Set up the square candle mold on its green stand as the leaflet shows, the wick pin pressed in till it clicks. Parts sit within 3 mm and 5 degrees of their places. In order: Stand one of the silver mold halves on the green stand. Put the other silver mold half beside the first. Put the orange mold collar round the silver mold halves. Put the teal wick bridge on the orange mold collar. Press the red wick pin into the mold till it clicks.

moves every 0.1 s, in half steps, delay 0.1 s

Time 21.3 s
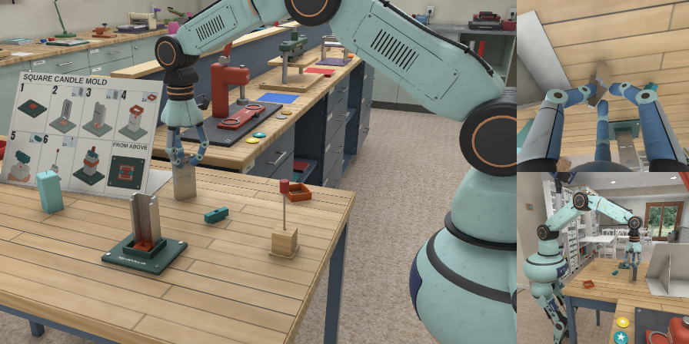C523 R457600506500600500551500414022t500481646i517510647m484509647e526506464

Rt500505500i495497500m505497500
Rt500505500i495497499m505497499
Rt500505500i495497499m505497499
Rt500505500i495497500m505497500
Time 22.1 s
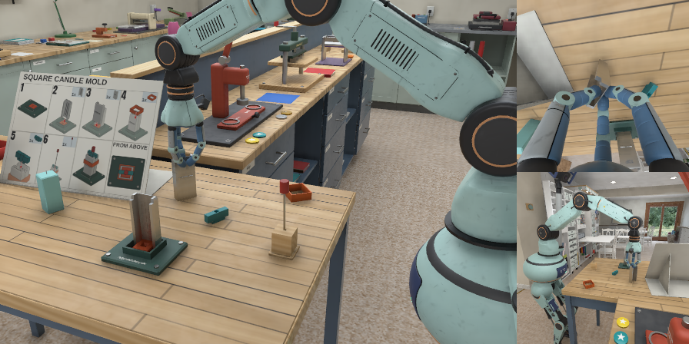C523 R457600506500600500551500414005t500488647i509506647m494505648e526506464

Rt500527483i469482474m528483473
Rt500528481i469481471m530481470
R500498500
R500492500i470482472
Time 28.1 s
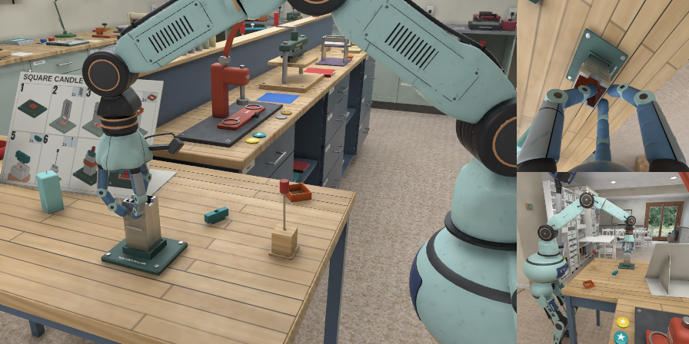C523 R442598439502600502463502407018t500482646i514508646m486509646e520500432

hold
hold
R504468503500502500500t500494500i506503500m495503500
R513440510500508500500t500482500i516509500m485509500
R539440534500534500500t500474500i523514500m477513500
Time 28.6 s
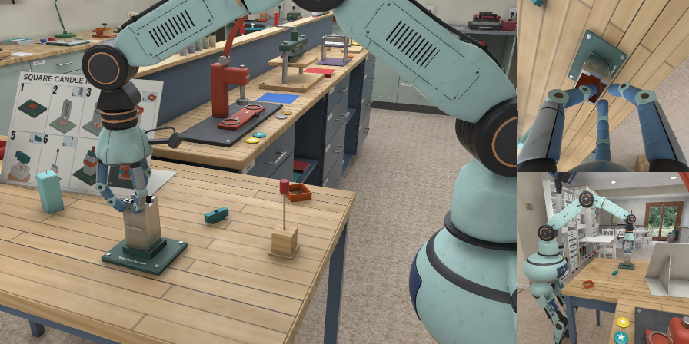C523 R443592440501600502461502408031t500476647i520511646m480512647e523497433

R568460560500564500500i519511500
R584486577500576500500
R591512580500578500500
R591524580500578500500
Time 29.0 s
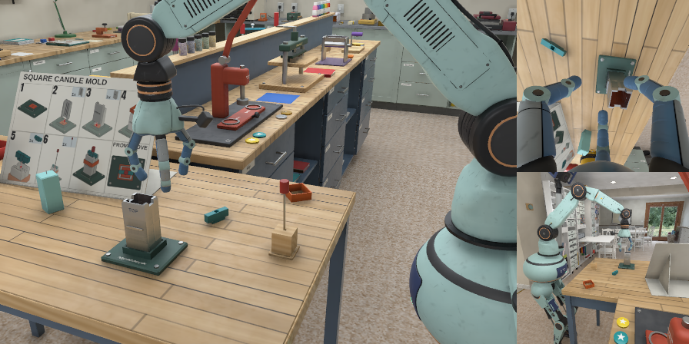C523 R460588456501600500419501441072t500456647i538522646m462522647e535485439

R589524580500578500500
R591524580500578498500
R591526580500576498500
R590526578500576500500
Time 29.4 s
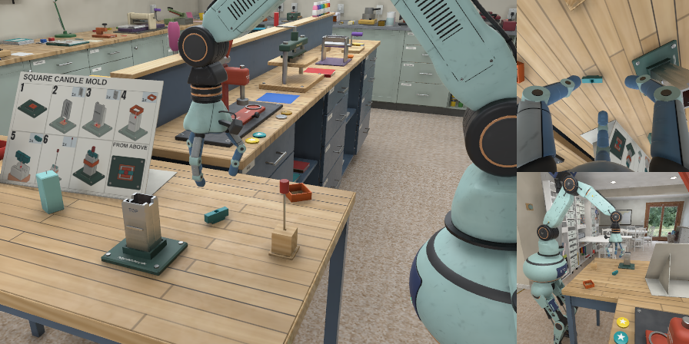C523 R480594473501600499400501496073t500455647i539522646m461522647e545479446

R590526578502576500500
R590524578502576498500
R589524580500578498500
R589526580500578498500
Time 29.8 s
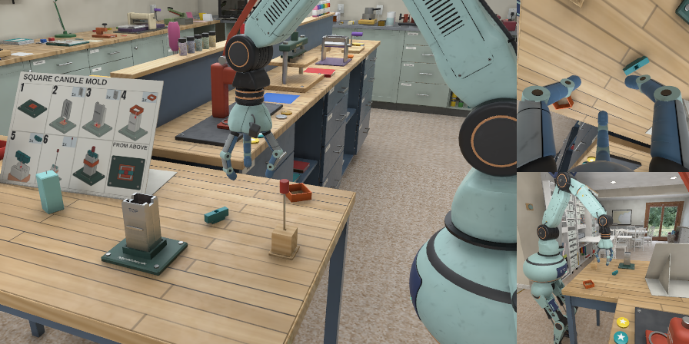C523 R501599491500600499416501554073t500455647i539522646m461522647e552477453

R588528577502576498500
R588532577502576498500
R580538572502572498500
R559544553502552498500
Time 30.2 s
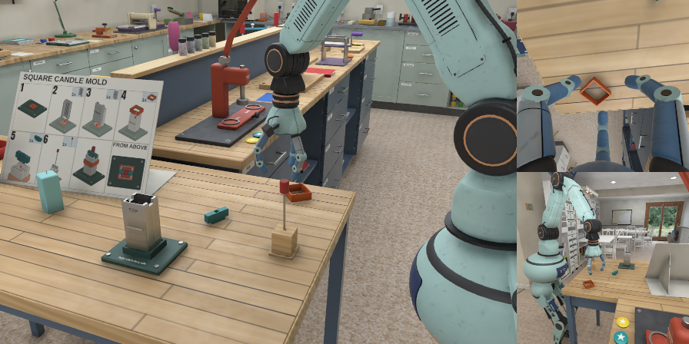C523 R520606508500600499459501591073t500455647i539522646m461522647e556479462

R534546531502528498500
R514530512502510500500
R504510503502502500500
hold
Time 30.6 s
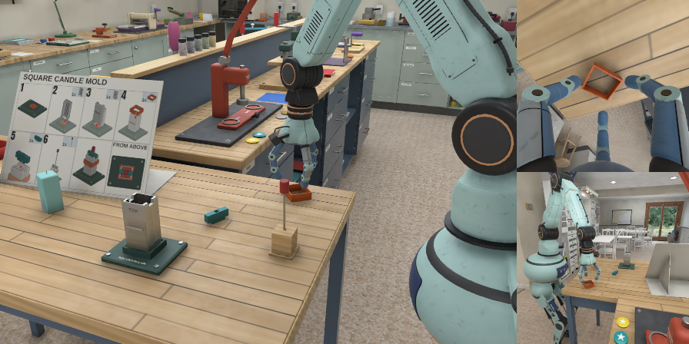C523 R524613512500600500471500596073t500455647i539522646m461522647e556482467

hold
hold
R500510498
R501520496
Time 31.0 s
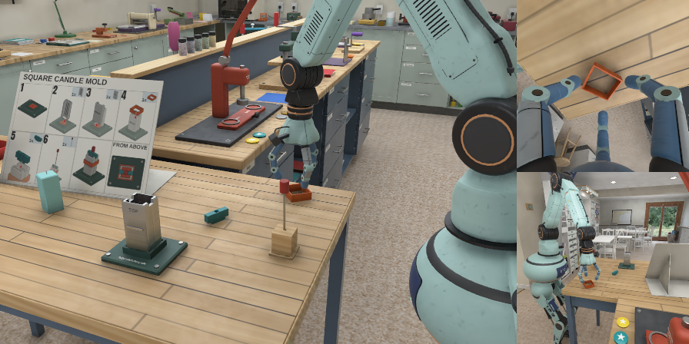C523 R524614511500600500471500596073t500455647i539522646m461522647e555482467

R501530496
R500536498
R500532500
R500522500
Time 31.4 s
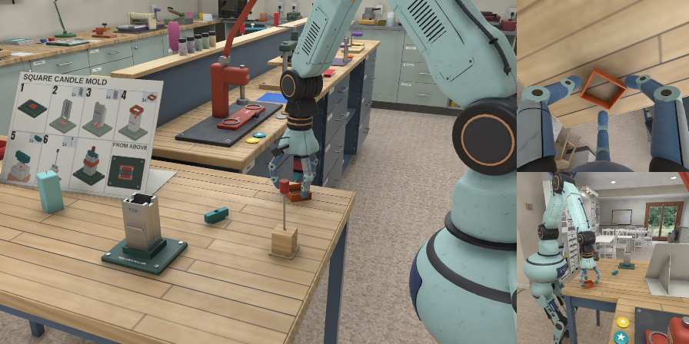C523 R524620511500600500471500596073t500455647i539522646m461522647e553486470

R500510500
hold
hold
Rt500505500i496498500m505497500
hold
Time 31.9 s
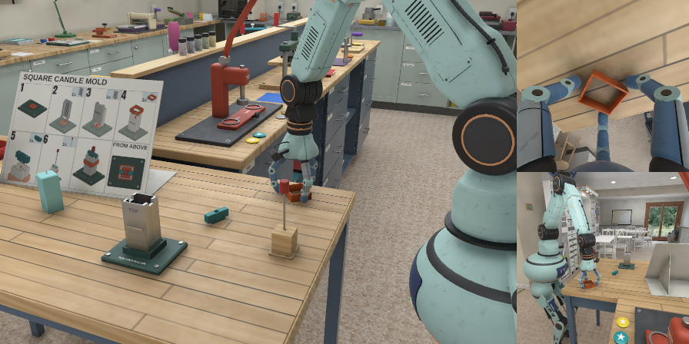C523 R524622511500600500471500596072t500456647i538522646m462522647e552486471

Rt500505500i496498500
Rt500505500i496498500m505497500
Rt500506500i496498500m505497500
Rt500506500i496497500m505497500
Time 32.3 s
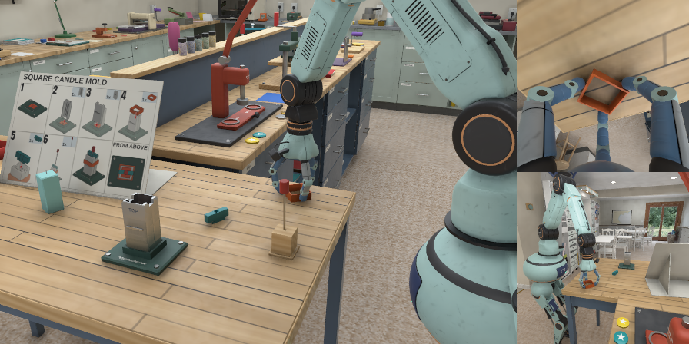C523 R524622511500600500471500596060t500463647i534520647m468519647e552486471

Rt500502500i497498500m503498499
Rt500505498i493496498m508496497
Rt500508497i488494497m512493496
Rt500509497i488493496m512493496
R500498500i488494497
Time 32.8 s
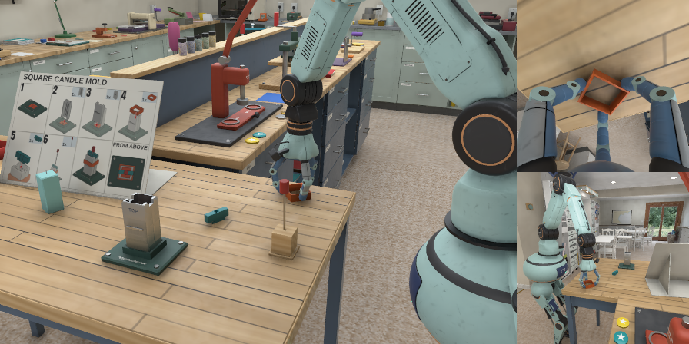C523 R524622511500600500471500596057t500465646i533519646m469518647e552486471

R500490500
R500480500
R502472500
R502476500
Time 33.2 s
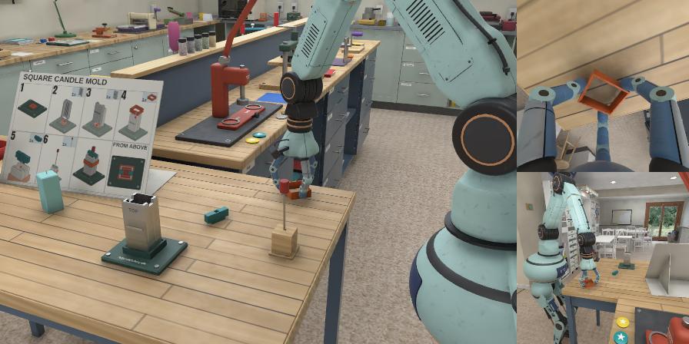C523 R524619511500600500471500596057t500465646i533519646m469518646e554484469

R500488500
hold
hold
hold
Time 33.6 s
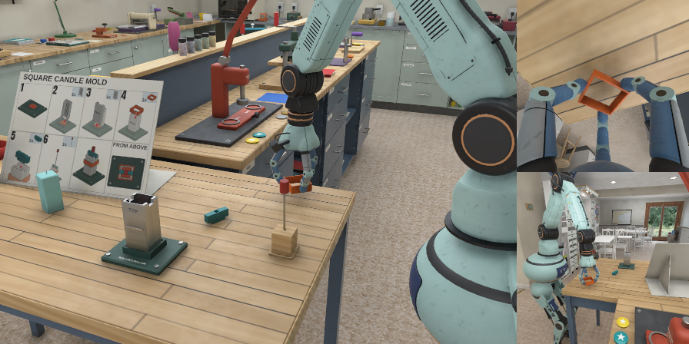C523 R525616511500600500471500596057t500465646i533519646m469518646e554483468

R477490480500492500500
R451478459500484500500
R430470441500476500500m512495497
R413464429500472500500
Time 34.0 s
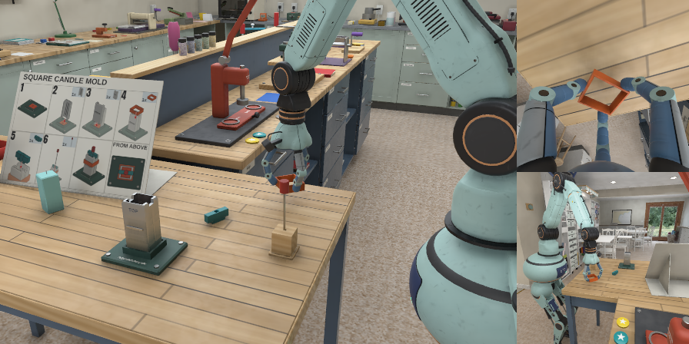C523 R515612503500600500460500592057t500465646i533519646m469518646e552481462

R408462424498472500500
R408460424498470500500
R410460426500470500500
R410462424500472500500
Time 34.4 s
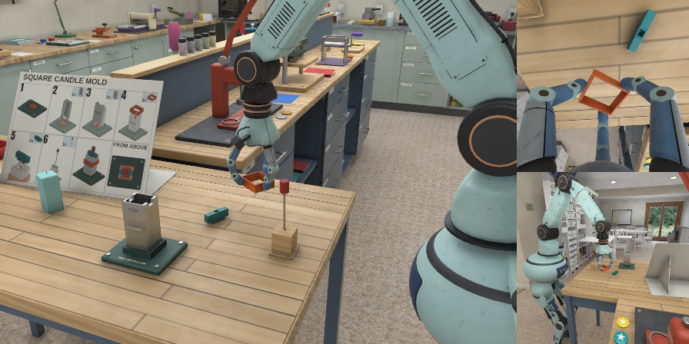C523 R495603487501600501441500580057t500465646i533519646m469518646e547480452

R410462424498472502500
R408462426498470502500
R408462426498470500500
R408462424500470500500
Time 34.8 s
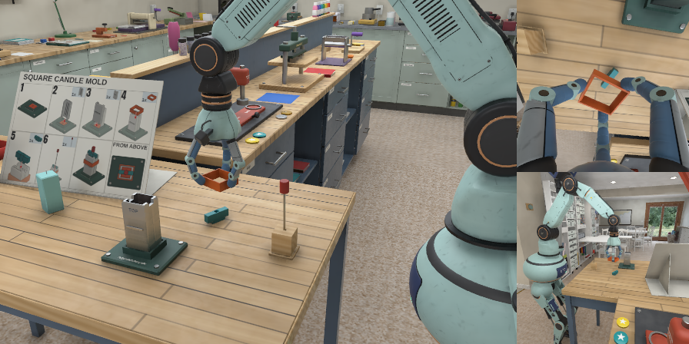C523 R474595470501600501424500565057t500465646i533519646m469518646e541482445

R408462424500470502500
R408460424498472502500
R410464426498472500500t500507498i487495497
R413474429500472502500
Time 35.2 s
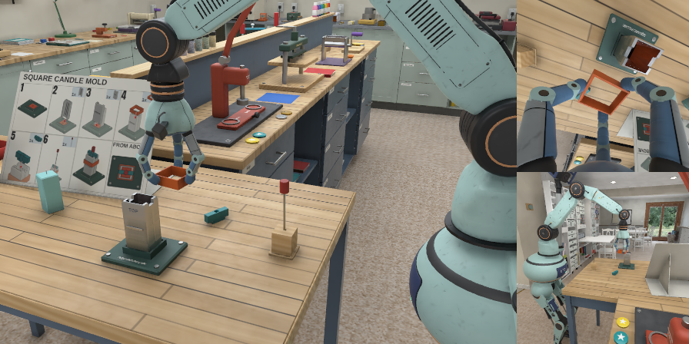C523 R454586453501600501412501547057t500465646i533519646m469518646e532488438

R433500446500480502500
R460524468500488500500
R482522485
hold
